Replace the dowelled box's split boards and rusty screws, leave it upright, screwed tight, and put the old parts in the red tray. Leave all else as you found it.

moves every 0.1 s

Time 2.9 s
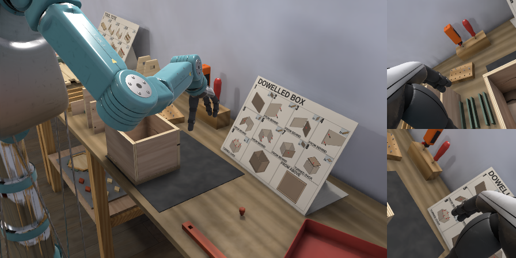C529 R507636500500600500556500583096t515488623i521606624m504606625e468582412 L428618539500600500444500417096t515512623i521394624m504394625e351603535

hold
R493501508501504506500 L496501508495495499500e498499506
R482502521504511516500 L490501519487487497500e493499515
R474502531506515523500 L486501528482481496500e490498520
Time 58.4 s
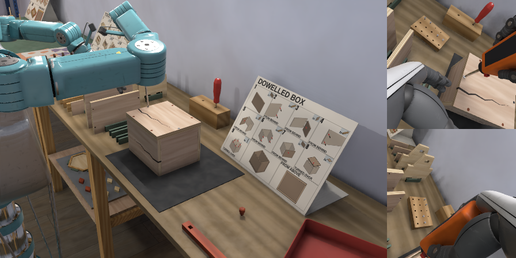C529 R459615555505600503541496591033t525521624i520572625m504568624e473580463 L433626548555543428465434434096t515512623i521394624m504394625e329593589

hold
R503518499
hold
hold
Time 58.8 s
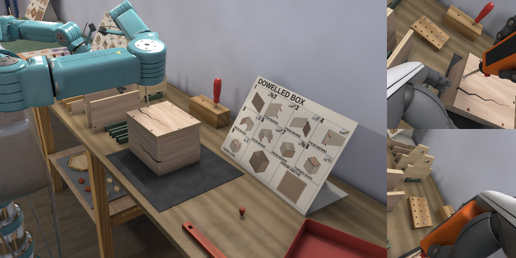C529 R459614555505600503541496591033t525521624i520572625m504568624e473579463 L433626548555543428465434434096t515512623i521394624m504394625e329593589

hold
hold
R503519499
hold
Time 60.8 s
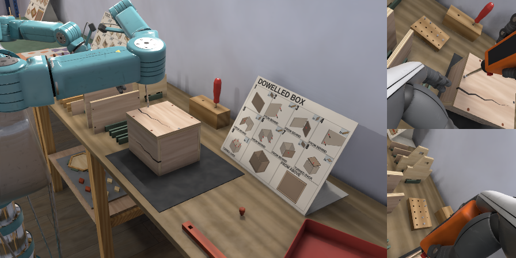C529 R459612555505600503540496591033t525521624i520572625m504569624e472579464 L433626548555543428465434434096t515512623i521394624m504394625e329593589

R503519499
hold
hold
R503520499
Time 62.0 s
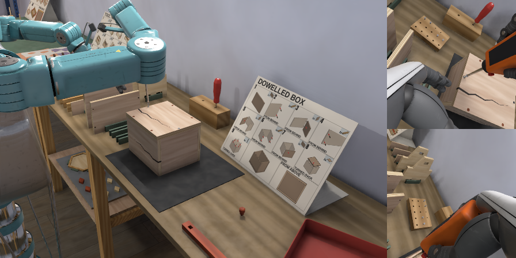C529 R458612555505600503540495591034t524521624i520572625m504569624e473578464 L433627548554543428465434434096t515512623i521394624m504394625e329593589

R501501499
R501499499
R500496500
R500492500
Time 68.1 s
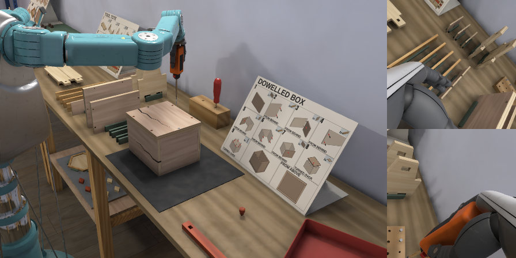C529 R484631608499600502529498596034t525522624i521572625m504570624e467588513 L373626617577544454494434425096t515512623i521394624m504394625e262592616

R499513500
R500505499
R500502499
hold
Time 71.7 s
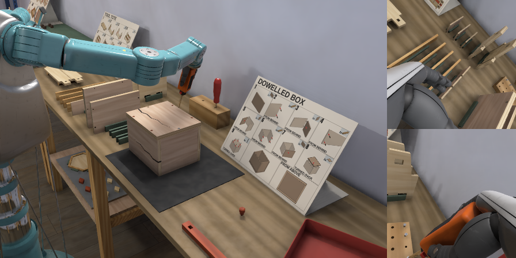C529 R494646601476596518531490595034t525522624i519572625m504569624e466597507 L373626617577544454494434425096t515512623i521394624m504394625e262592616

R500495500t498536487 L500500500
R500490500
R500482500 L501500500
R497476500500499500500
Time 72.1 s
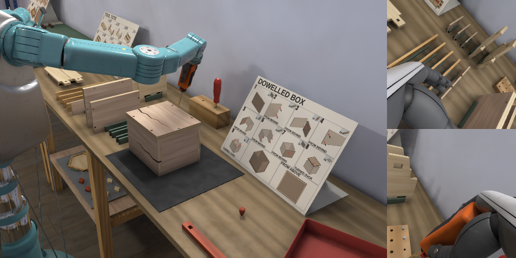C529 R494641602476596517531490595034t524522624i519572625m504569624e467596506 L374626617577544454494434425096t515512623i521394624m504394625e262592616

R483471502499497499500e503486494 L501500500
R467469504499495498500e504484491
R458468505499494497500 L500500500
R458468504499493497500 L500500500
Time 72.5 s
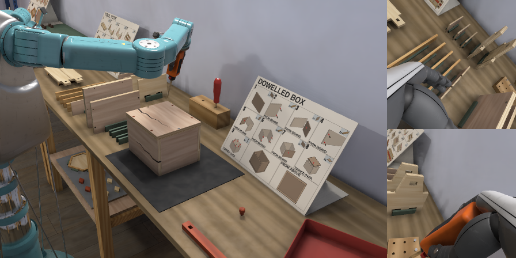C529 R480628603479597515524491597034t524522624i519572625m504569624e468590503 L374626617577544454494434425096t515512623i521394624m504394625e262593616

R458467504499493497500 L501500500
R458468504499493497500 L501500501500501500500
R458468505499494497500 L501500500
R458468505499494497500 L501500500
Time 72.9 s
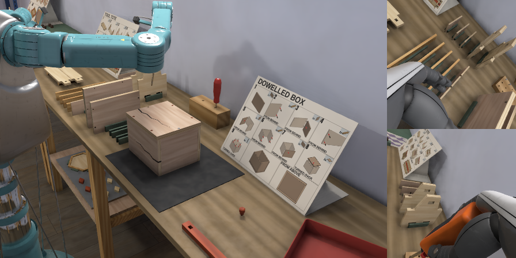C529 R463615605482598511514491599034t524522624i519572625m504569624e468586504 L375626617577544453493434426096t515512623i521394624m504394625e263593616

R457469505499493497500
R457470505498493497500 L501501500
R455474505498493496500t497536487e496486520
R453478505499493496500e495487521 L501500500
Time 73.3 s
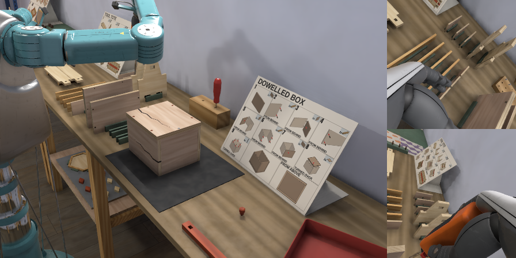C529 R445604607487599508504493600034t524522624i519572625m504569624e467582511 L375627618577544454493434425096t515512623i521394624m504394625e263593616

R451485505499492496500e494490522
R449491505498492497500e492493526 L501500500
R448495506498492497500e491493526
R448498506499492496500
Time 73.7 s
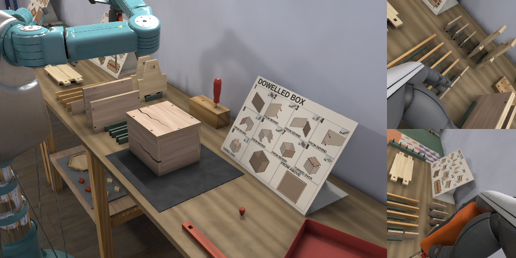C529 R423601609492600504492495600034t524522624i519572625m504569624e464578522 L375627618577544453493434426096t515512623i521394624m504394625e264593617

R447499505499492496500 L500500500
R448499505499492496500
R448499505499492496500
R451499505498492496500
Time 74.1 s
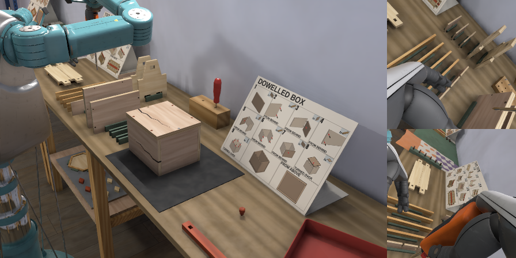C529 R402601611498600502480498598034t524522624i519572625m504569624e457576535 L375627618577544454493434425096t515512623i521394624m504394625e264593617

R468499503
hold
R501499499501500500500
R502499499
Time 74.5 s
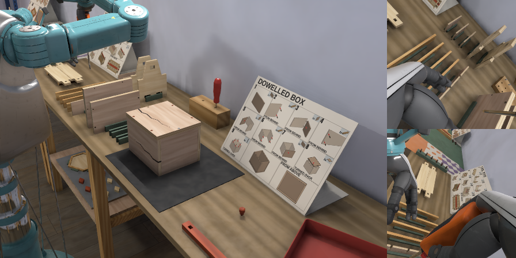C529 R397601612499600501478499597034t524522624i519572625m504569624e453575540 L375627617577544454493434425096t515512623i521394624m504394625e264593617

hold
B498497496
B493488486
B485477471
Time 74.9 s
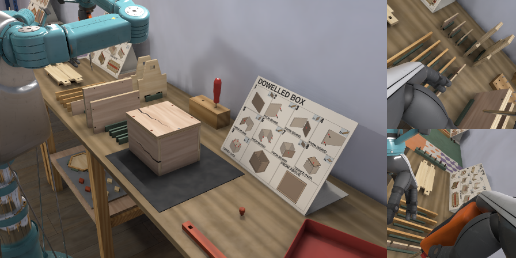C529 R401601608500600501480499598034t524522624i519572625m504569624e455575536 L380627614576544451491433426096t515512623i521394624m504394625e267593616

B478466457
R503498496 B472457446
B468452439
B466450436
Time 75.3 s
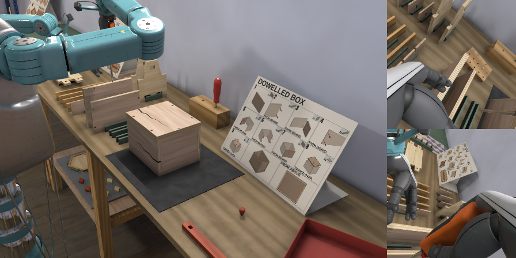C529 R429601575499600501497499600034t524522624i519572625m504569624e469575499 L409627584566544439478434429096t515512623i521394624m504394625e295593607

B467452438
B470456443
L499500501500500499500 B475463452
B482473465
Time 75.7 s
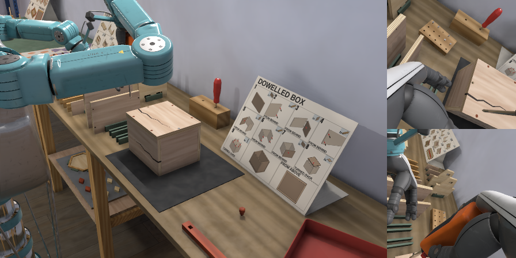C529 R449601538499600502513498599034t523522624i519572625m504569624e476575455 L431627551555544429467434433096t515512623i521394624m504394625e324593592

B490485480
hold
hold
R499499503499500500500
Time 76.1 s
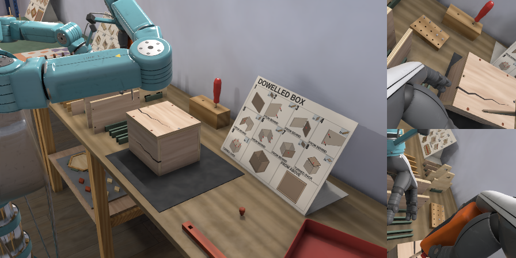C529 R450601535500600501516499599034t523522624i519572625m504569624e477575446 L433627548554544428465434434096t515512623i521394624m504394625e329593588

hold
hold
hold
hold
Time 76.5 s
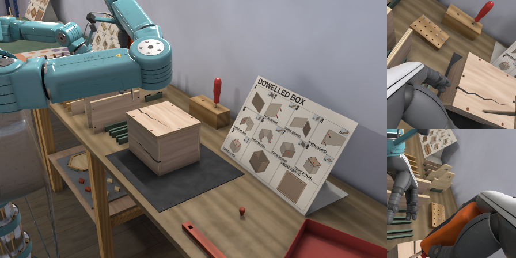C529 R450601535500600501516499599034t523522624i519572625m504569624e477575447 L433627547554544428465434434096t515512623i521394624m504394625e329593588

R500514502
R500526502
R500525501
R500513501
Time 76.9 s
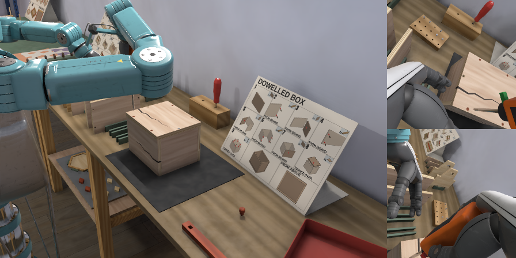C529 R451609535500600501516499599034t523522624i519572625m504569624e477579446 L433627547554544428465434434096t515512623i521394624m504394625e329593588

R500506500
hold
R500500500
hold
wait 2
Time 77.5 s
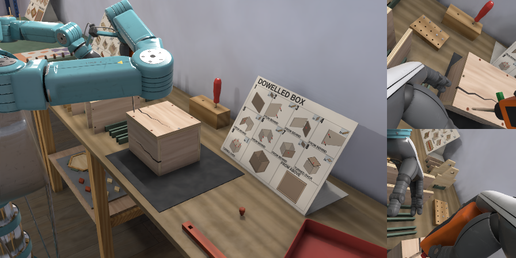C529 R451611535500600501516499599034t523522624i519572625m504569624e477580446 L433627547554544428465434434096t515512623i521394624m504394625e329593588

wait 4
R499501500501500500500
R498503500
R499504500
R499505500
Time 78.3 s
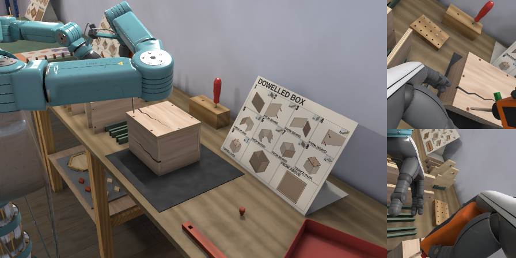C529 R450612535500600502516498599034t523522624i519572625m504569624e477581446 L433627547554544428465434434096t515512623i521394624m504394625e329593588

R500506500
R500507500
R500507500
R500507500
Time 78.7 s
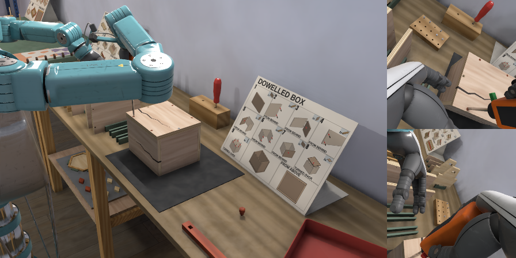C529 R450614535500600502516498599034t523521624i519572625m504569624e477583446 L433627547554544428465434434096t515512623i521394624m504394625e329593588

R500507499
R501506500
hold
Rt494536488i501476493m501490496
